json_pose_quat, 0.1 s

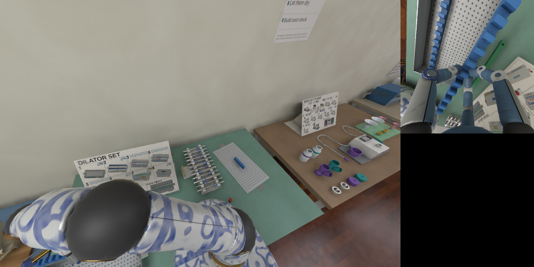R 218 474 147, -8 0 -100, 99 -7 -8, 11, tips 0 -19 146, 9 7 143, -8 7 143. Base. Camera 17 123 768, 67 -25 -70, -34 -94 0
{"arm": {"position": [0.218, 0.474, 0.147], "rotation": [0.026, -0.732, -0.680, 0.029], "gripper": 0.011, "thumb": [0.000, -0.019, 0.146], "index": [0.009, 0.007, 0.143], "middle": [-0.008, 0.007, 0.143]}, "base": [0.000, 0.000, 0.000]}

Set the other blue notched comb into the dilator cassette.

{"arm": {"position": [0.201, 0.490, 0.109], "rotation": [0.030, -0.708, -0.705, 0.028], "gripper": 0.000, "thumb": [0.000, -0.003, 0.137], "index": [0.009, -0.005, 0.140], "middle": [-0.008, -0.005, 0.140]}}
